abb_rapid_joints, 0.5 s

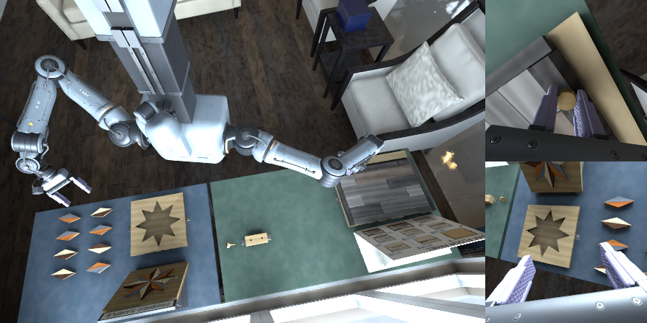R joints 49 134 -49 131 -40 44 -89, 294 -436 342, 35 45 -82, 56 -80 -20, 94. L joints 80 68 116 69 73 3 -167, -39 780 54, 0 0 -100, -88 48 0, 26. Torso joints 432. Base. Camera 520 306 1331, -40 -7 -91, -10 99 -4
T_ROB_R: MoveAbsJ [48.6,134.3,-49.5,131.4,-39.9,44.4,-89.5], vmax, fine, tool0;
T_ROB_R: g_MoveTo 94.0;
T_ROB_L: MoveAbsJ [80.1,68.3,116.4,68.5,72.8,2.8,-166.7], vmax, fine, tool0;
T_ROB_L: g_MoveTo 26.4;
Set_torso [432.3];
Set_base [0.0,0.0,0.0];

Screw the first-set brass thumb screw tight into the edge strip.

T_ROB_L: MoveAbsJ [80.6,68.5,116.3,68.3,72.5,3.3,-164.3], vmax, fine, tool0;
T_ROB_L: g_MoveTo 37.4;
Set_base [-0.2,0.0,0.0];
